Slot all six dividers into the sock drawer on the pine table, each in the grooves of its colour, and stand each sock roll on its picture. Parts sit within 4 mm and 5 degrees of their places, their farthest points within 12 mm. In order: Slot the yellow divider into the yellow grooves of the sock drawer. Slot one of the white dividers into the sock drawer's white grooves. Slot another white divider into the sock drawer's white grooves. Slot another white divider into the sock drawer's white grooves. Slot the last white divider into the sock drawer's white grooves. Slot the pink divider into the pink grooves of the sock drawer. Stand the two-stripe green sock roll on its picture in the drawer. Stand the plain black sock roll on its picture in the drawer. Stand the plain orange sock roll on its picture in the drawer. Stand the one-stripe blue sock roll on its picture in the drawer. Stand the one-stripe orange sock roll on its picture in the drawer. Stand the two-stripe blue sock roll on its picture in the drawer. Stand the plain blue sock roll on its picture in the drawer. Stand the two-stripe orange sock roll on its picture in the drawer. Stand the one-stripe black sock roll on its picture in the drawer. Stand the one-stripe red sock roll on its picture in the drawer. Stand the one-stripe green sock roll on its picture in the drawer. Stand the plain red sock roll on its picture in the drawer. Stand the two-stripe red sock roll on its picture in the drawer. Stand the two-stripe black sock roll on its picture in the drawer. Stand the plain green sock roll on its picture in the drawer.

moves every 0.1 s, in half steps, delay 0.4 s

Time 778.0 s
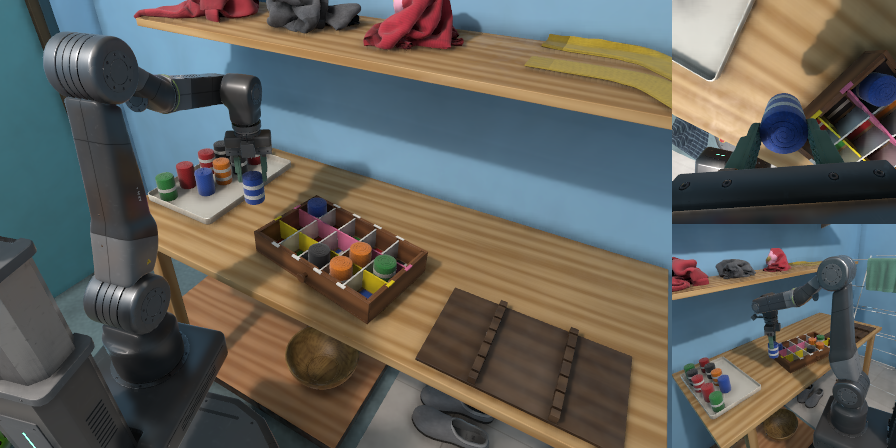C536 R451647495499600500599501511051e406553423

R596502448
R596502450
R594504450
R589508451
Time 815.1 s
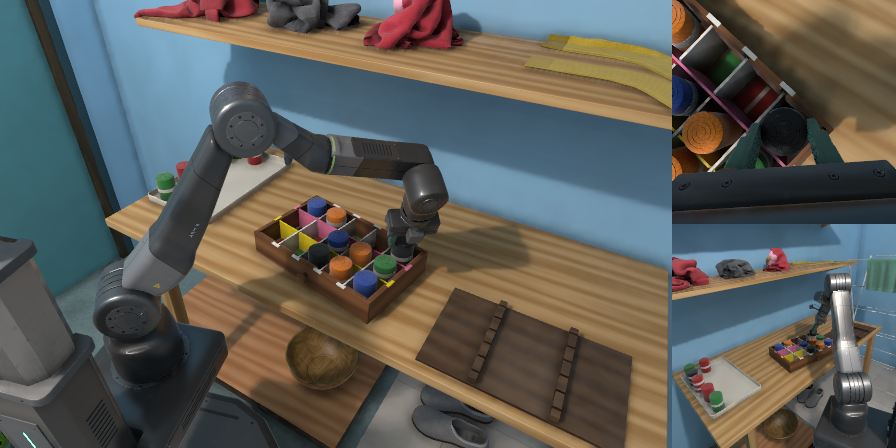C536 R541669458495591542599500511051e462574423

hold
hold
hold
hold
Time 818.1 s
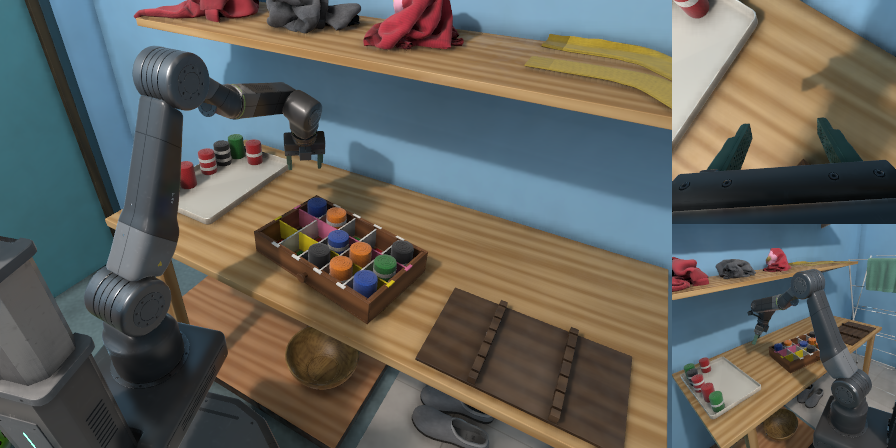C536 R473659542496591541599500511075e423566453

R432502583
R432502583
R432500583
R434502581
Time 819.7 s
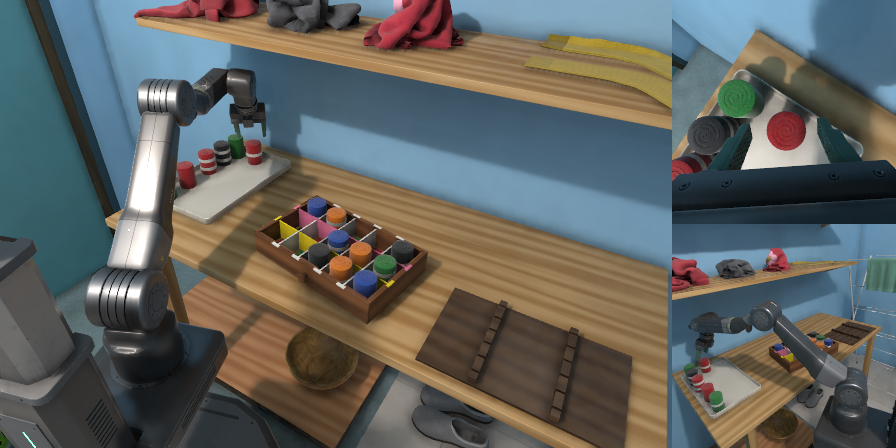C536 R428663599496591542599500511075e406591487

R503500497
hold
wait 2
R500518498
R503534497
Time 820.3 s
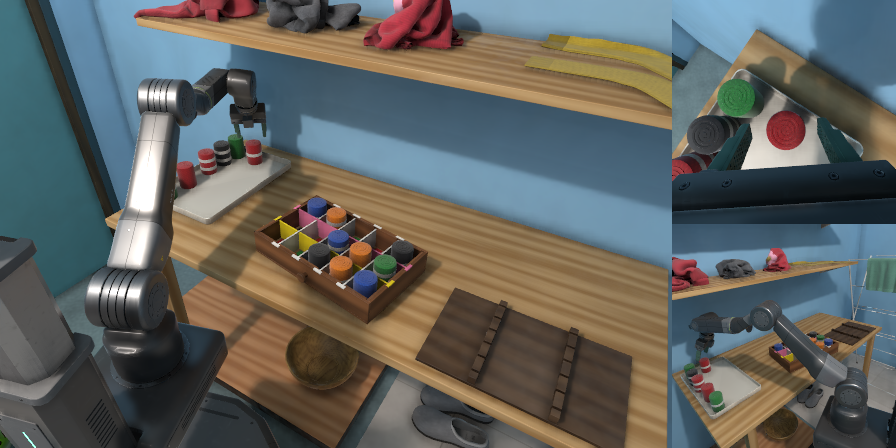C536 R428663599495591542599500511075e406591487

R503542497
R500536498
R498522500
R498508498
hold
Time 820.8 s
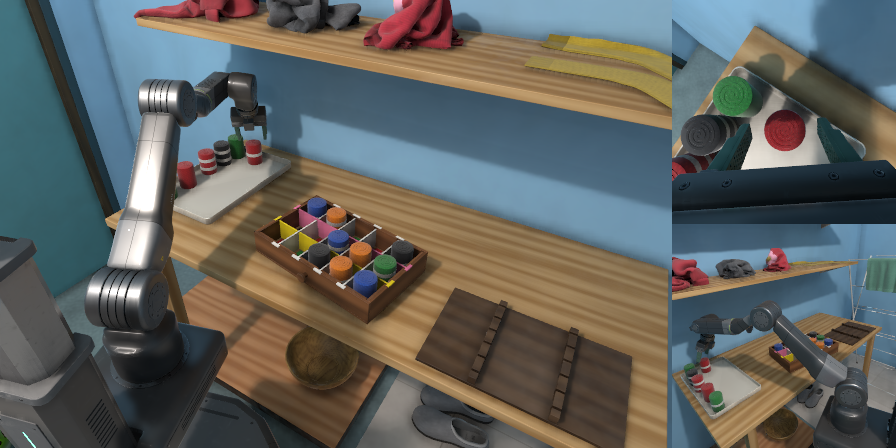C536 R429668598495591542599500511075e406592488

R500500498502500500461
hold
R500500498500500500500
hold
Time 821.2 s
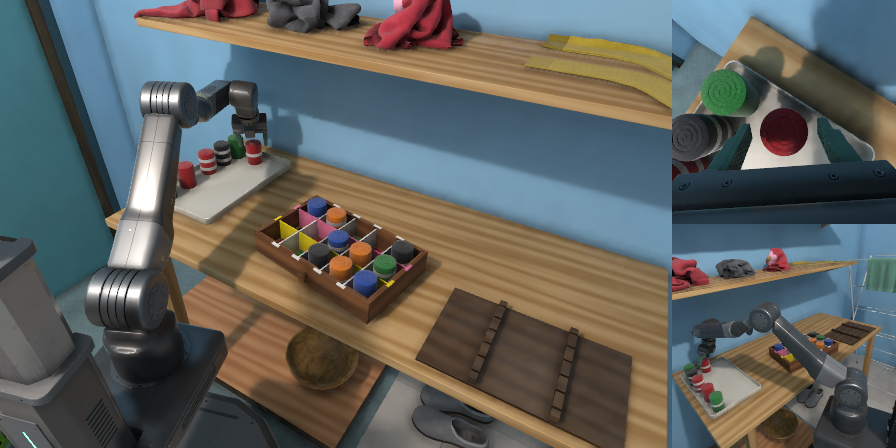C536 R428672598495591542599500511075e406593488

hold
hold
hold
hold
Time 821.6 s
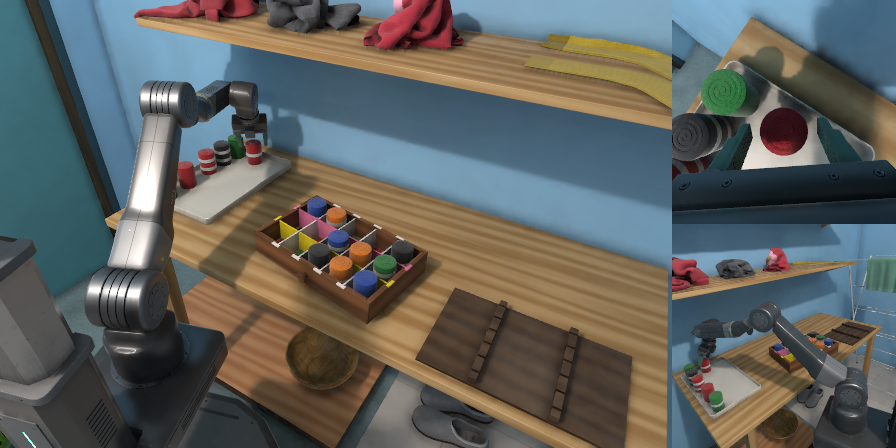C536 R429672598495591542599500511054e406593488

R500486498
R503468495
R517446477
R533436454
R548436435
R557448423
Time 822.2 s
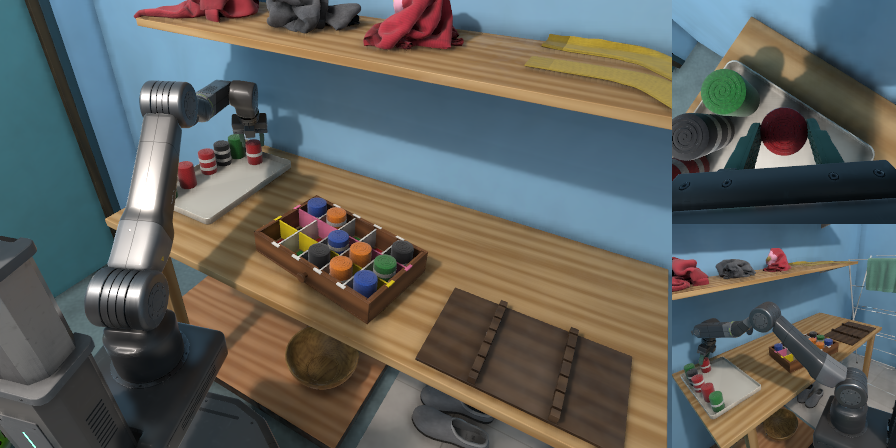C536 R429670598495591542599500511051e407592487

R564458416
R565466414
R565472412
R567478413
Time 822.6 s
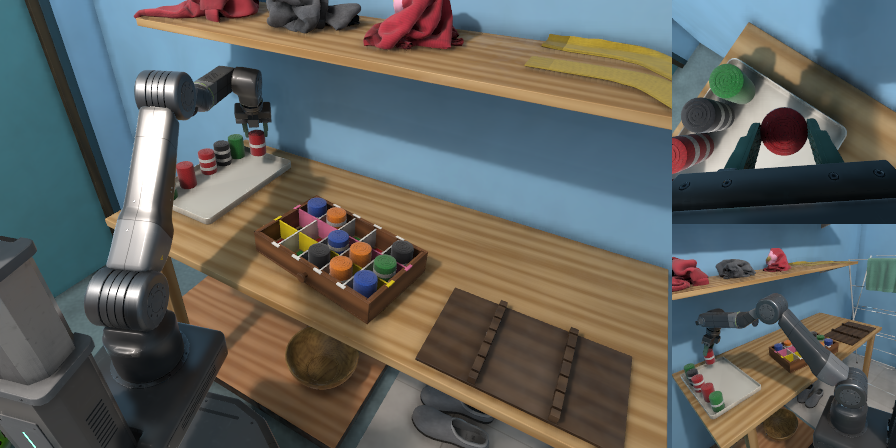C536 R437657588495590542599500511051e410580476

R568482411
R568488411
R568490411
R568494411
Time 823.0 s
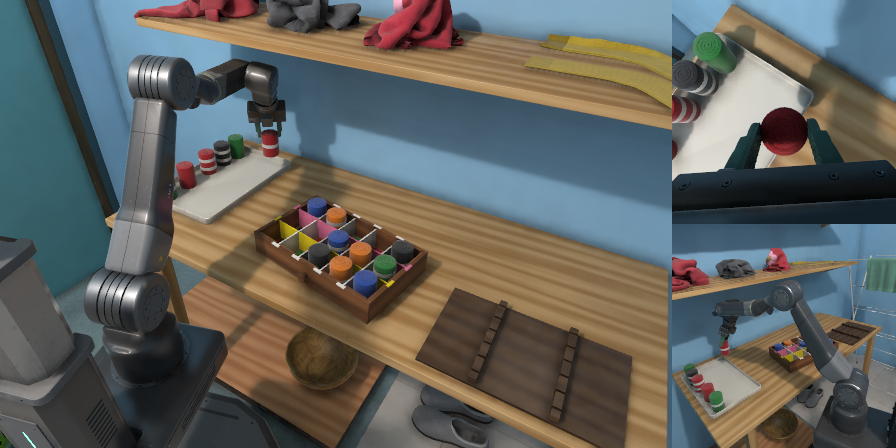C536 R449650572495590542599500511051e414572466

R568496411
R568498411
R568500411
R568500411
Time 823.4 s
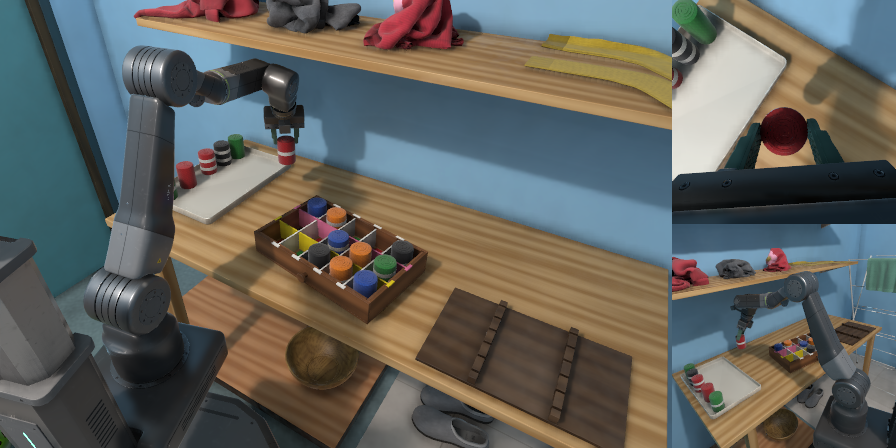C536 R466647550495590543599500511051e420564450

R568502411
R568502411
R568502409
R568502411
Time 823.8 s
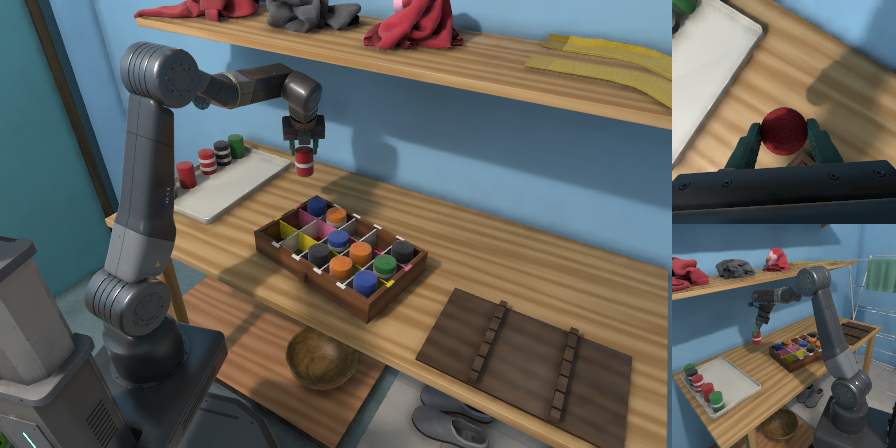C536 R479646533495590542599500512051e423562443

R568500411
R568500411
R568502411
R568502411
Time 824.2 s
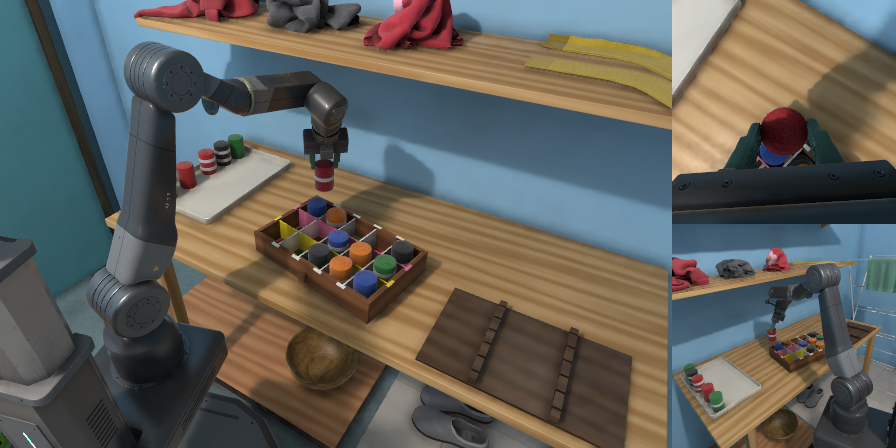C536 R496646511495590542599500511051e429560434

R567504413
R567506415
R558508425
R547510439
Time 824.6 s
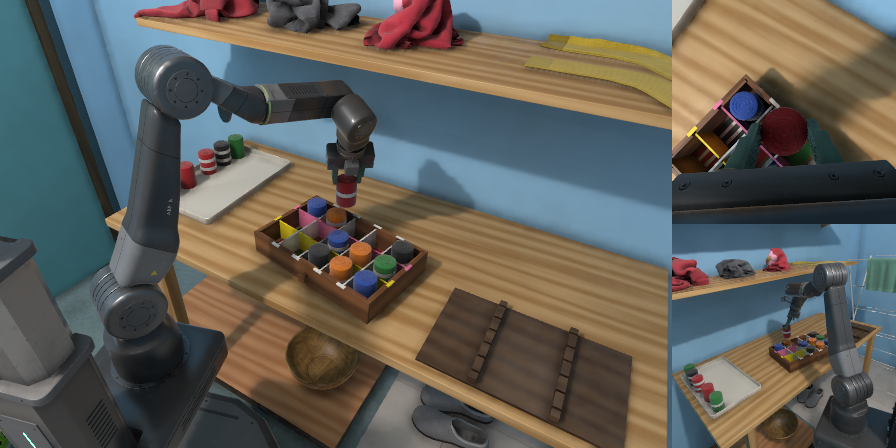C536 R509646494495590542599500512051e434560430

R530512460
R516512477
R504508491
R500504498
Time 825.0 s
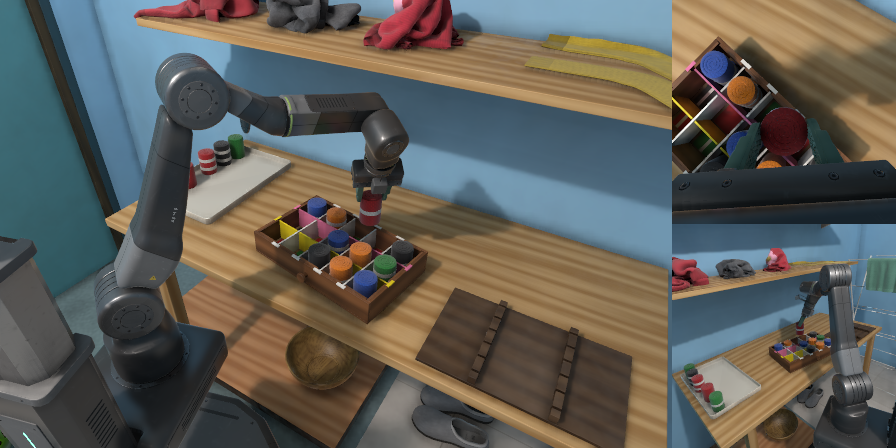C536 R523647476495590542599500512051e442562425

hold
hold
hold
hold
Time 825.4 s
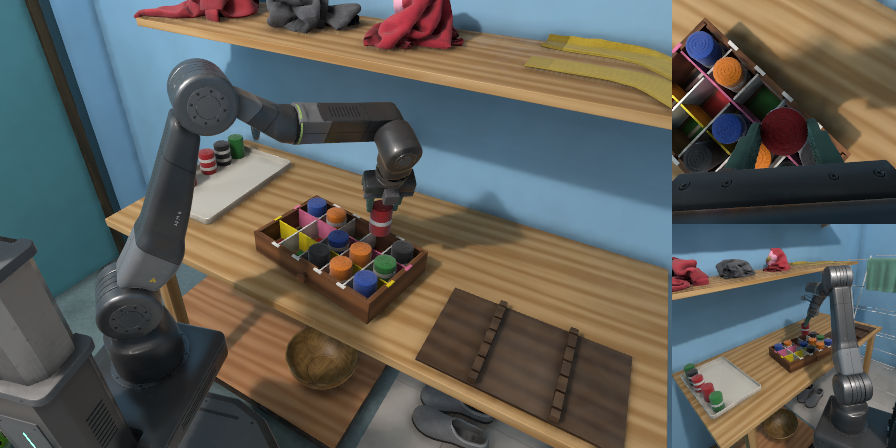C536 R528649470495591542599500511051e445564424

R496502501
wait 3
R498518500
R498538500
R500562500
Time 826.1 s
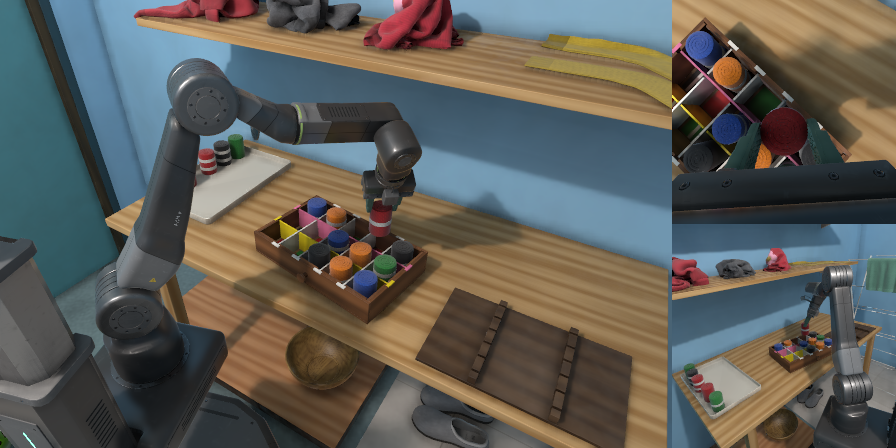C536 R527649470495591542599500511051e445564424

R500576498
R498576498
R498562500
R498542500
R498524500500500500523
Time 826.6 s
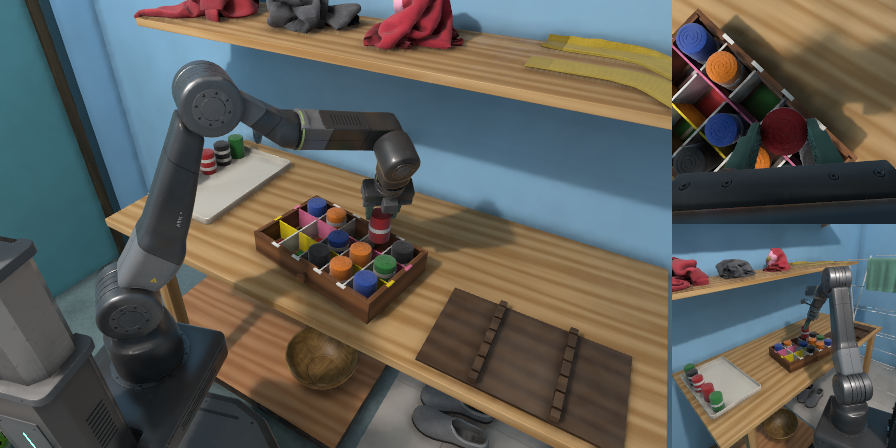C536 R527659470495591542599500511051e449566425

R498510500
hold
hold
hold
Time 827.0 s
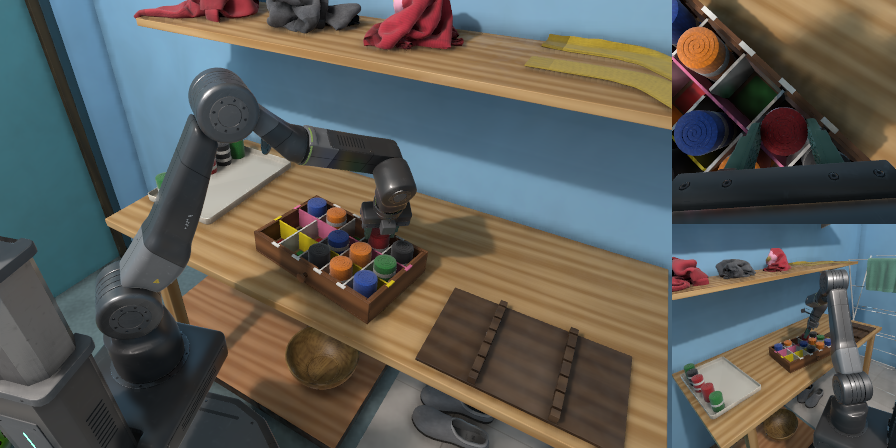C536 R527670470495591542599500511051e453569427

hold
hold
hold
R500486500
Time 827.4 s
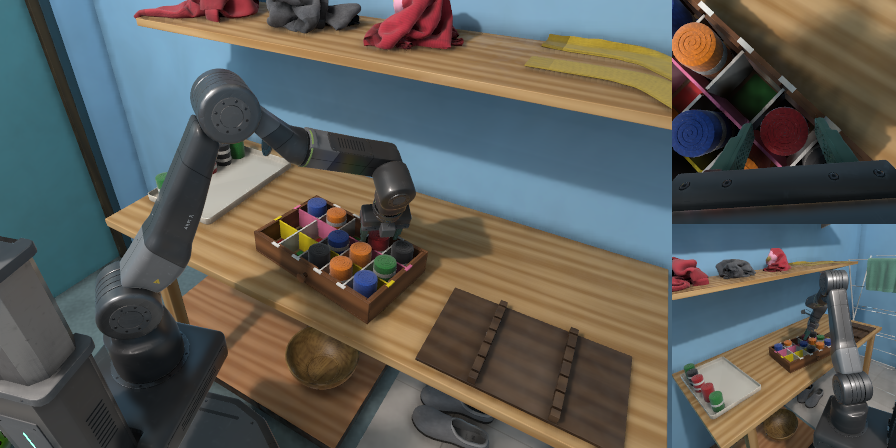C536 R527671470495591542599500511074e453569427

R495470503
R473456512
R448452523
R423460534498500500500
R407476540496500499500
R398488544494500499500
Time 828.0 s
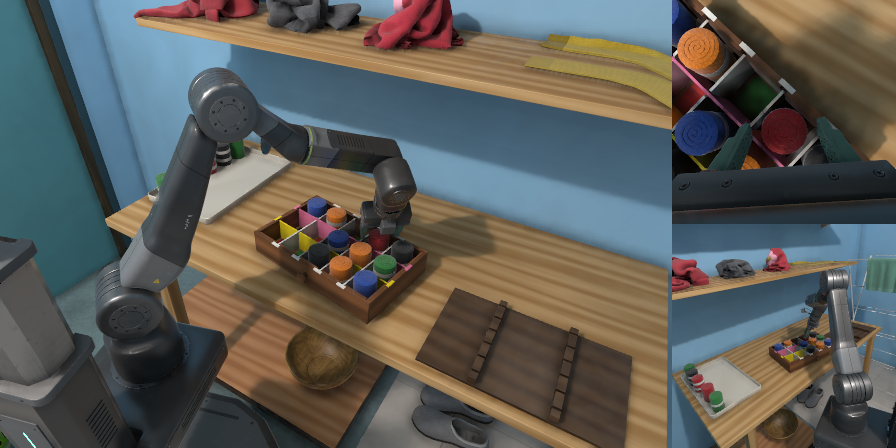C536 R527667470495590542599500511074e449566426

R398496544492500500500
R398500542492500500500
R400502543492500500500
R400502545490498500500
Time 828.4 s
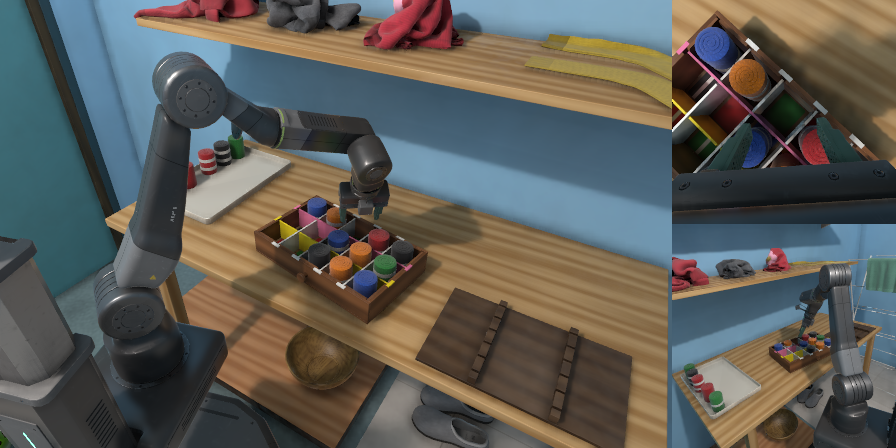C536 R512660477496591541599500511074e438561426

R400502545490498500500
R398502542492500500500
R398502542492500500500
R400502545490500498500
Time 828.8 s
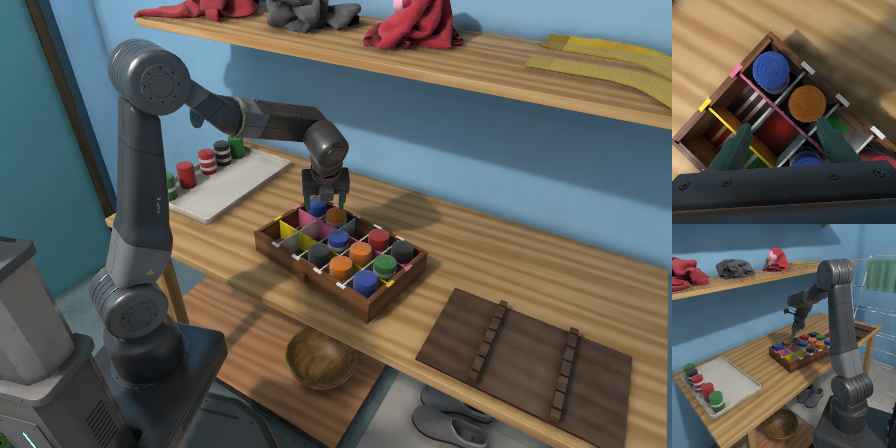C536 R487659488496594534599500511074e421555426

R400502545490500498500
R398502542492500500500
R400502543492500500500
R400502543490500500500
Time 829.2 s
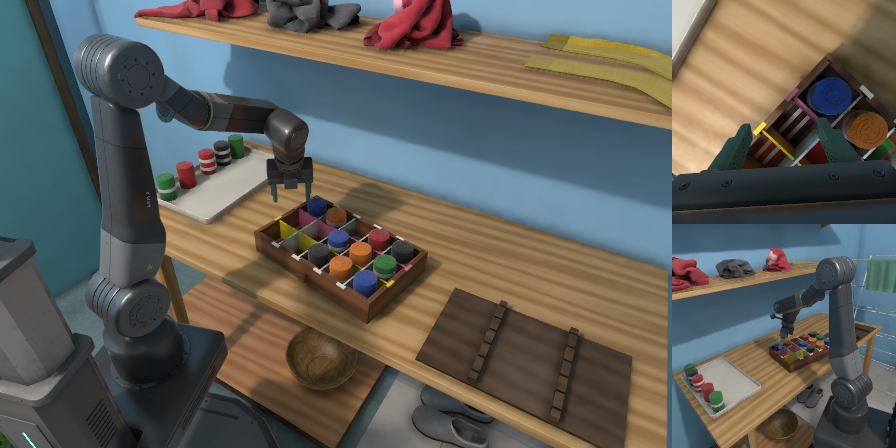C536 R468659496497596528599500511074e413554425

R400502543490500500500
R400502545492500500500
R400502545492500500500
R400504543492498500500
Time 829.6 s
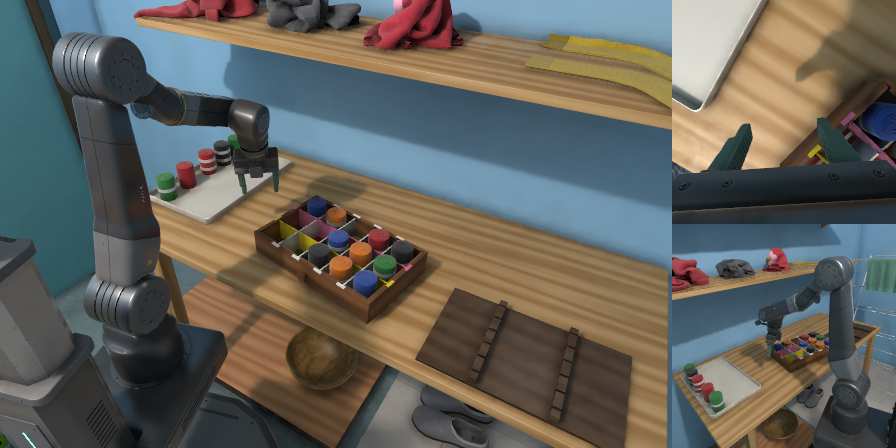C536 R444659507498598520599499511074e405554427

R400502543492498500500
R400502543490500500500
R400502543489500502500
R400504545491500502500
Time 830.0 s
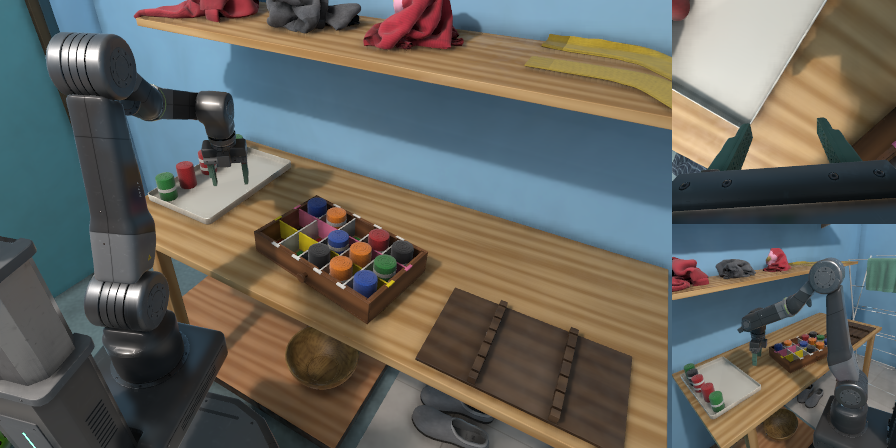C536 R422659517499599513599499511074e399555434

R400504545492500500500
R400504543494500499500
R404508542496500501500
R418512537498500502500
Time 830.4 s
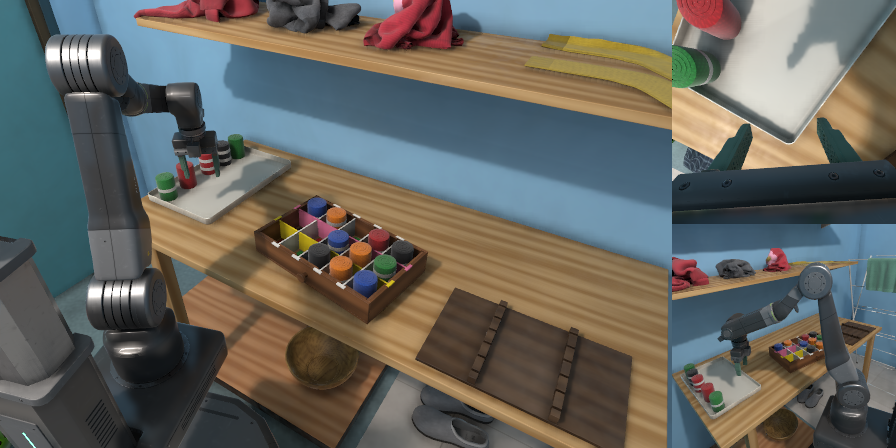C536 R400659526500600505599500511074e392559443

R434516530
R457516519
R477516509
R491510504
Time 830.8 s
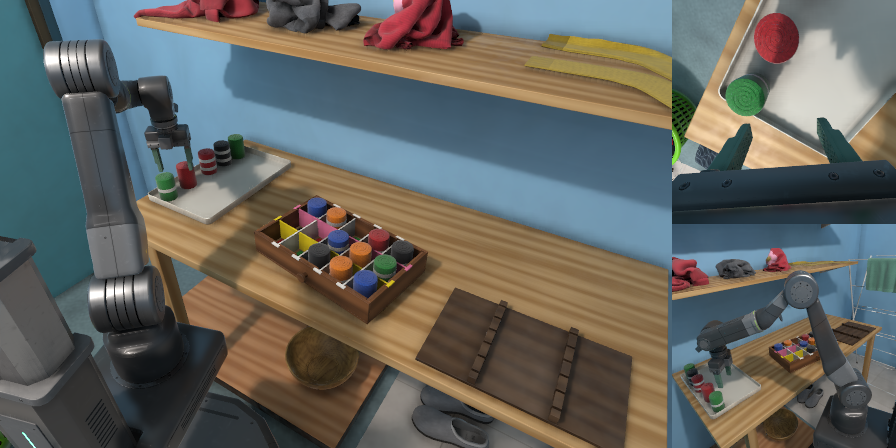C536 R378661536500600501599500511074e383564453

R498504502
hold
hold
hold
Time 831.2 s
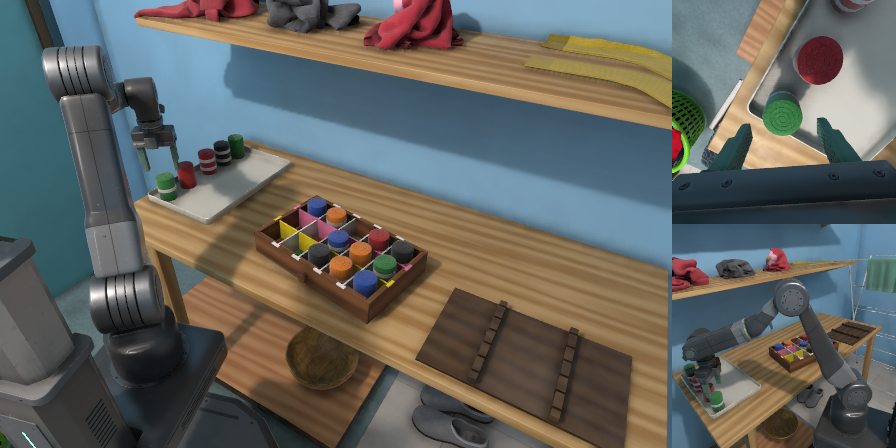C536 R370664540500600500599500511074e380566456

hold
R502500498
R503500497
hold
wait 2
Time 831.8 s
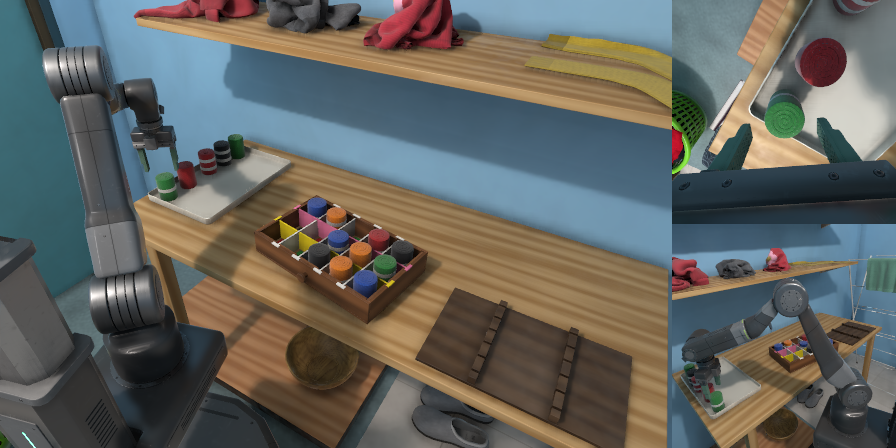C536 R370664540500600501599500511074e380566456

R500520500
R500538500498500500500
R500544498
R502538498
R502524498
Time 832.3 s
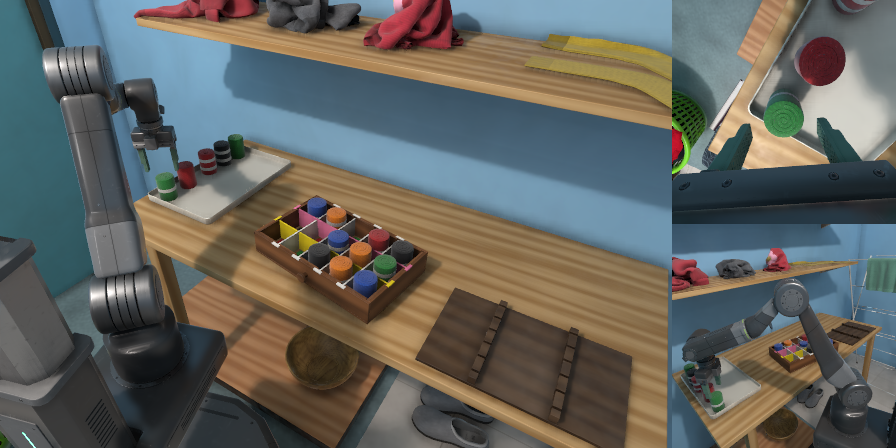C536 R370664540500600501599500511074e380566456

hold
hold
R500500498500500500462
hold
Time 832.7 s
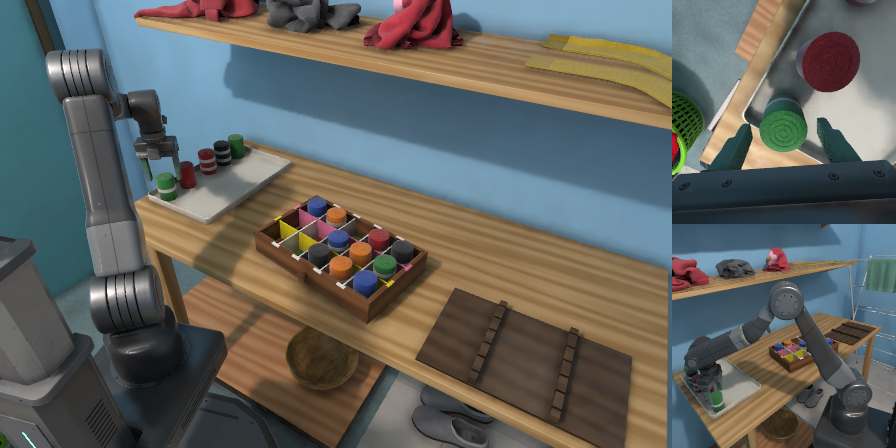C536 R370673540500600500599500511074e379569460

hold
R500502500
hold
hold
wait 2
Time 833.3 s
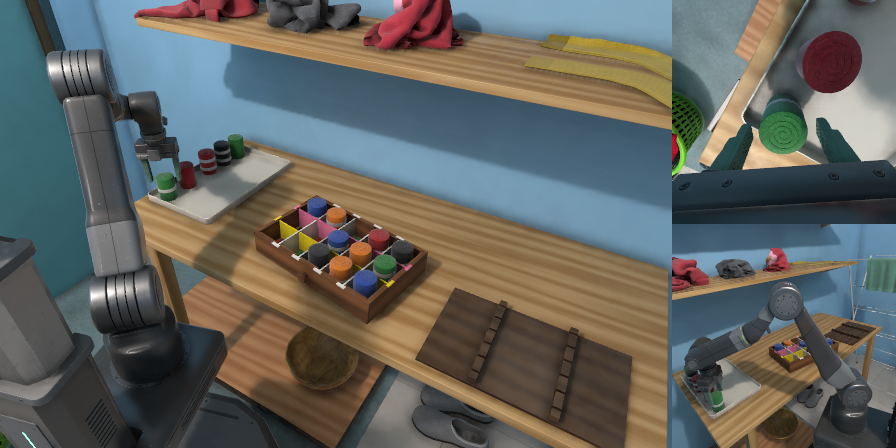C536 R370673540500600500599500511052e379569460

R500488498
R503472497
R520450486
R539438472
R561438458
R573448449
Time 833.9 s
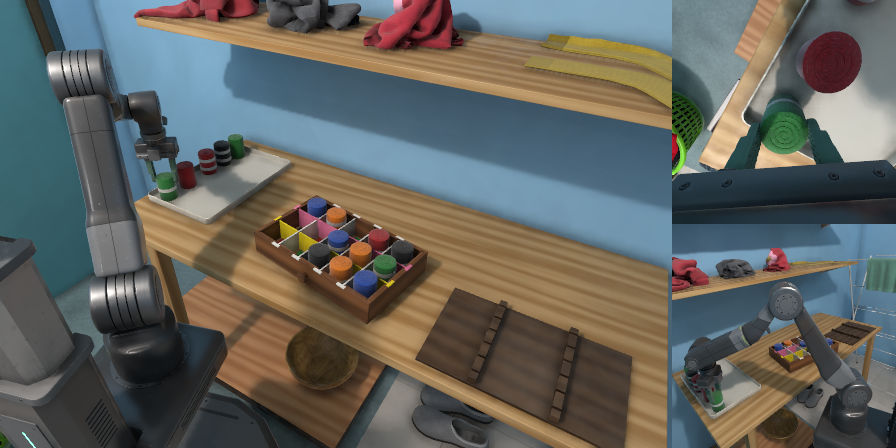C536 R370671540500600500599500511051e380568459

R580458445
R583466441
R586474440
R586478440
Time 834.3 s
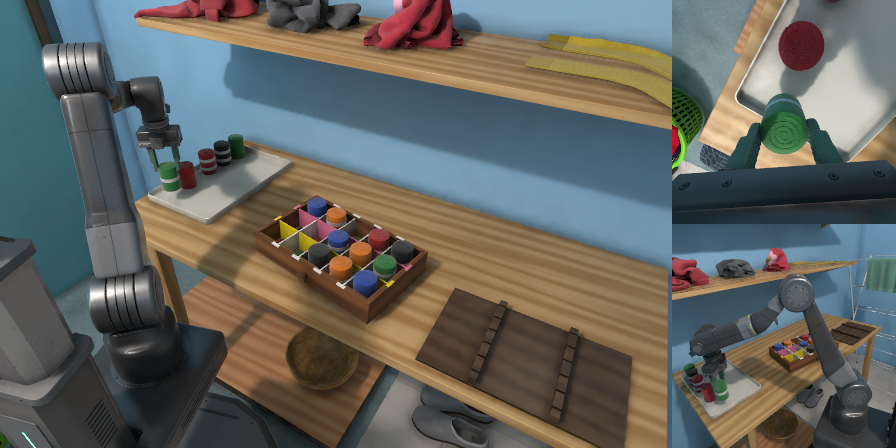C536 R380658533500600500599500511051e387561447

R586482440
R588486440
R588490440
R588492440
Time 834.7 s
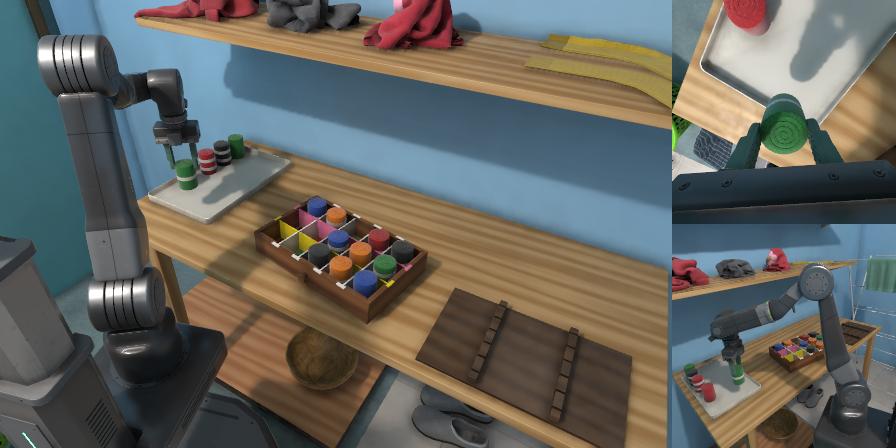C536 R398651520500600500599500511051e394555434

R588494438
R590498438
R590500440
R588502440
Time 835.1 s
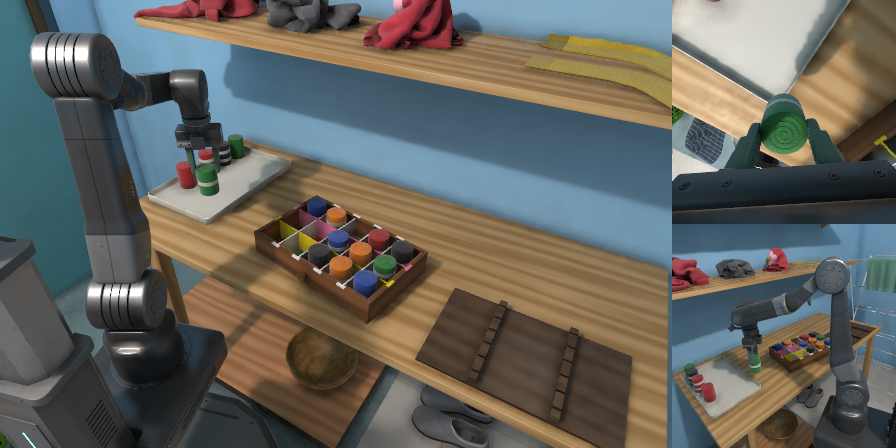C536 R417648507500600500599500511051e399553423

R588502440
R588502440
R590502440
R590502440
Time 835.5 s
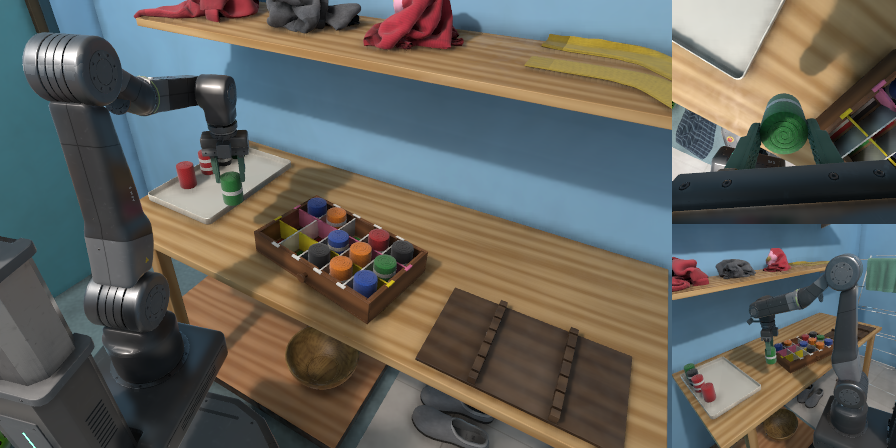C536 R437647494499600500599500511051e402551416

R588504440
R585506443
R575510451
R560512460
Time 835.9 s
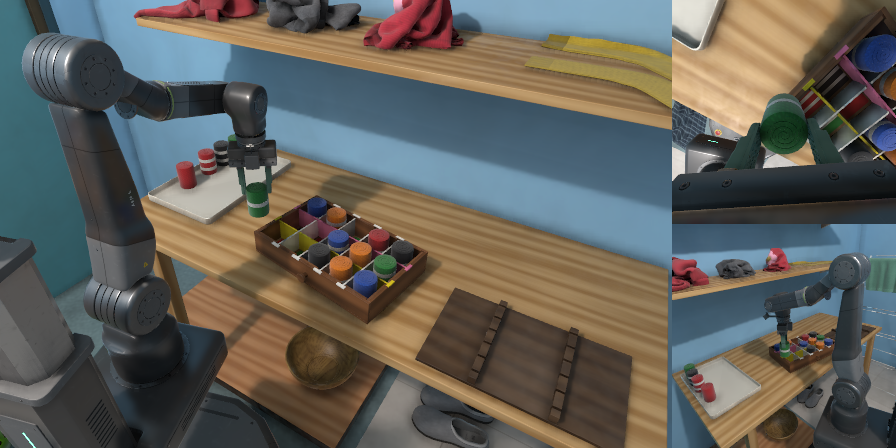C536 R456647481500600500599500511051e404551414

R541512474
R522512485
R510508494
R502504498
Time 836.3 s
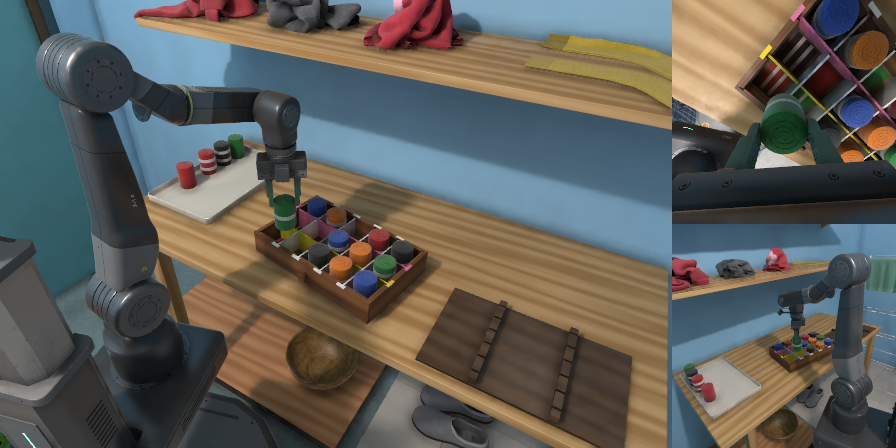C536 R472648469500600500599500511051e408552415

hold
hold
hold
hold
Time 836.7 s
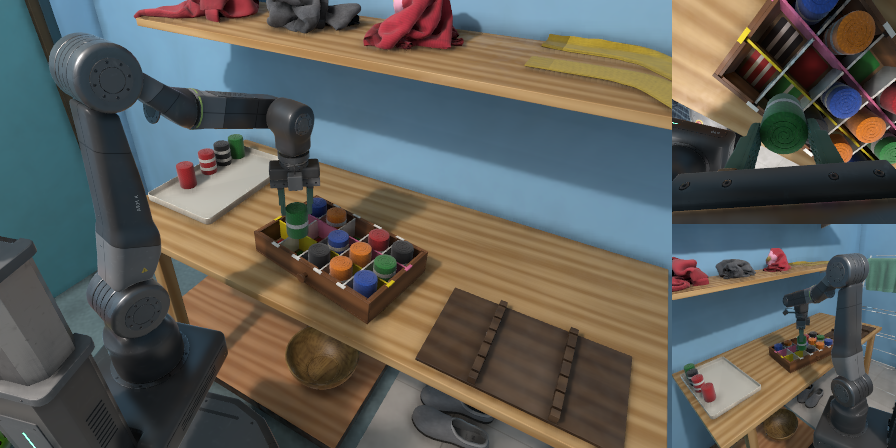C536 R477650466500600500599500511051e410552416

R498502502
hold
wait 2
R500520498
R500540498
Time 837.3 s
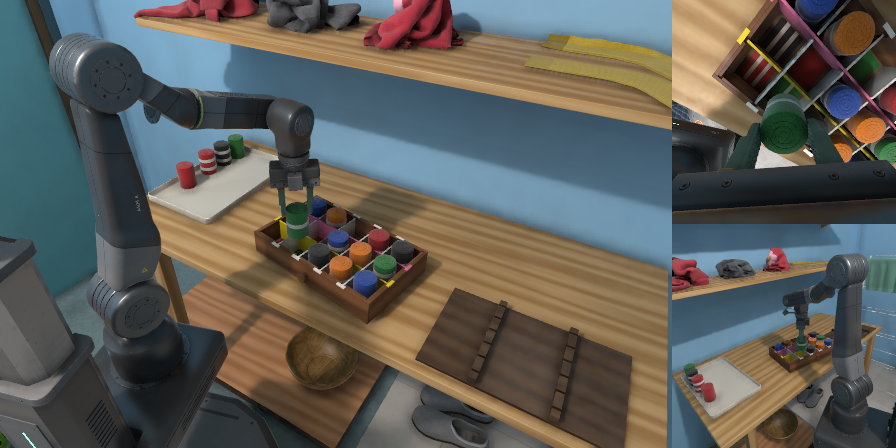C536 R477650466500600500599500511051e410552416

R500562498
R500576500
R500574500
R498562500
R498542500
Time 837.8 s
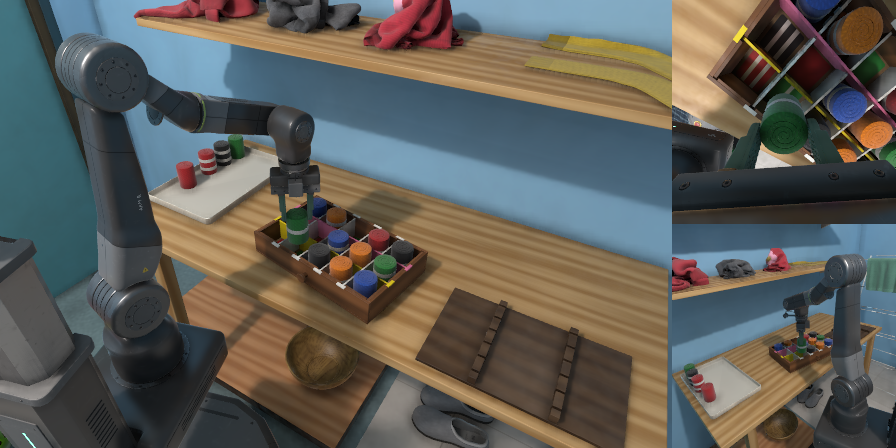C536 R477658466500600500599500511051e413553419

R500526500500500500523
hold
R498504500
hold
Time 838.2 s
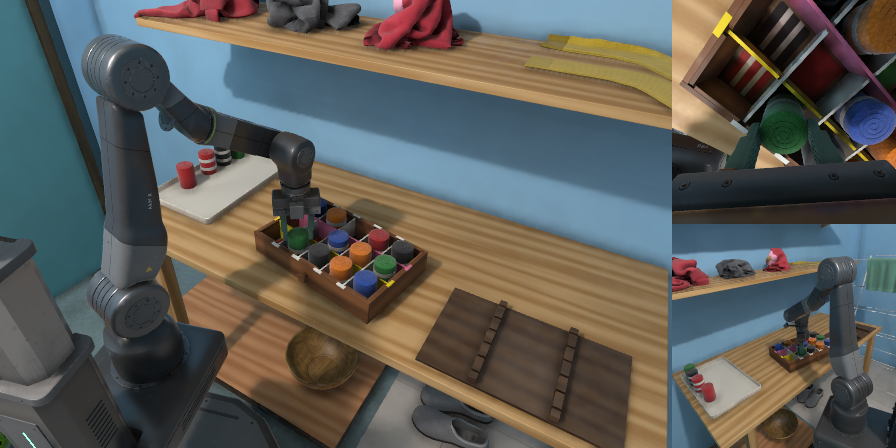C536 R477671466500600500599500511051e418555425

hold
hold
hold
hold
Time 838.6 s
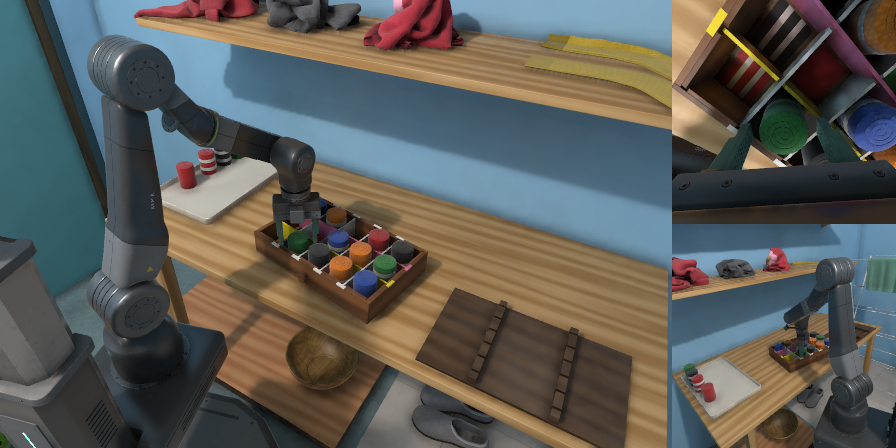C536 R477672466500600499599500511074e418555426

R500488500
R498472502
R482456516
R463450535
R443460553502500500500
R430476566
R422488572502500500500
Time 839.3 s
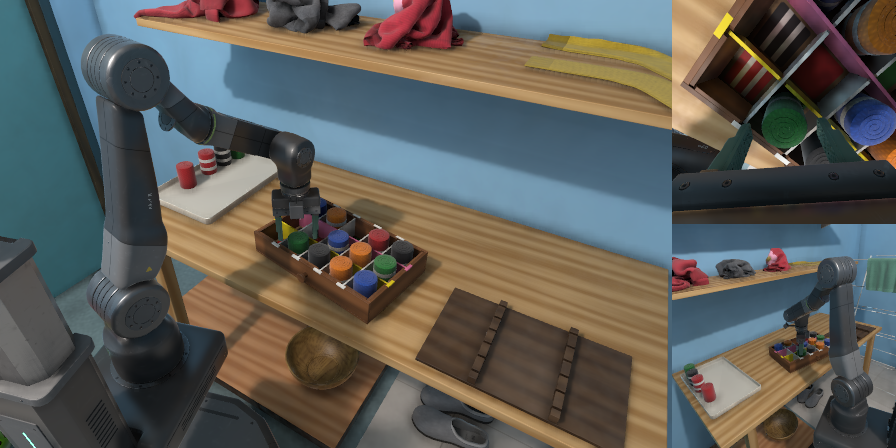C536 R475667467500600500599500511074e415554423

R420494574
R421500574504500501500
R421502576
R421502576504500501500
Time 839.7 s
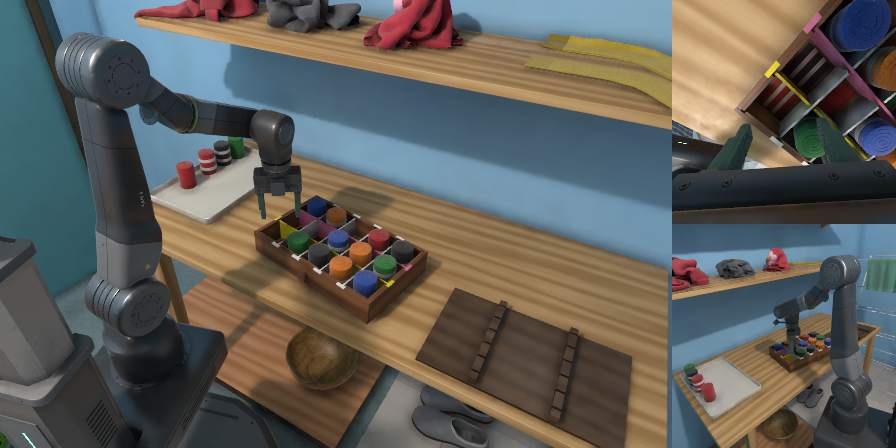C536 R461660481500600500599500511074e409553422

R419502576
R420504574503500503500
R421504574503500503500
R421502574504500501500
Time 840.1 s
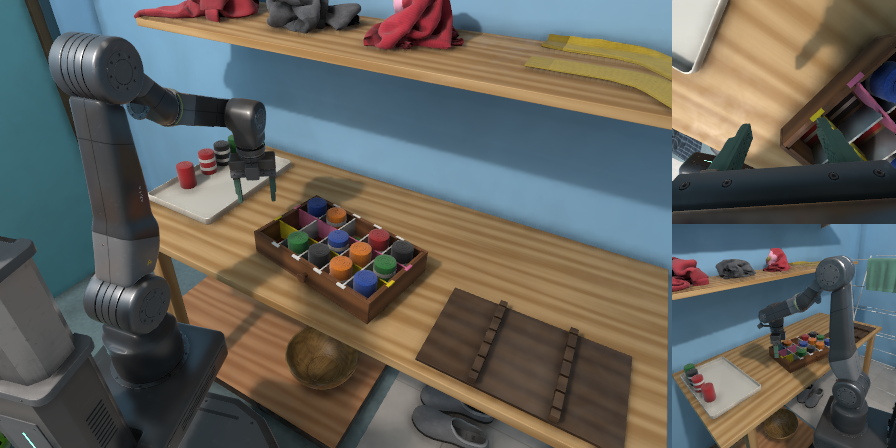C536 R444659497500600502599499511074e405553427

R421502576504500501500
R421502576504500501500
R421504574504500501500
R422504572
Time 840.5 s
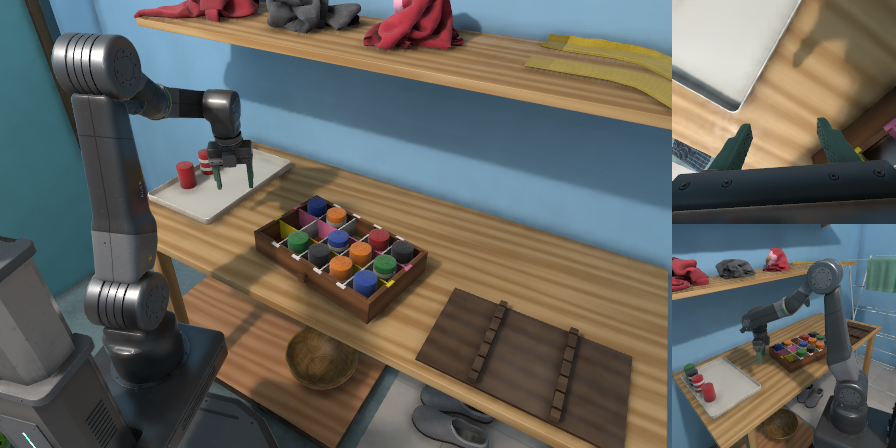C536 R427659513500600504599500511074e402555435

R422502572503500503500
R421502574
R423502575504500501500
R424506573
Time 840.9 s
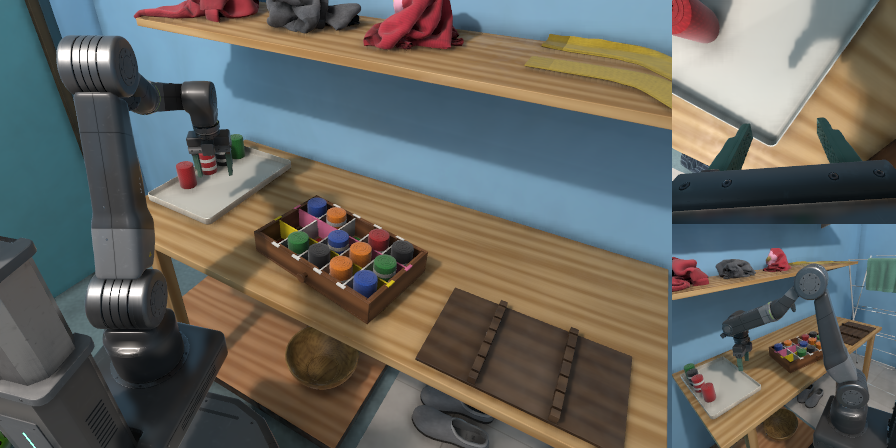C536 R412660528500600506599499511074e398558442

R425508569504500501500
R435512561
R448514548
R468518532
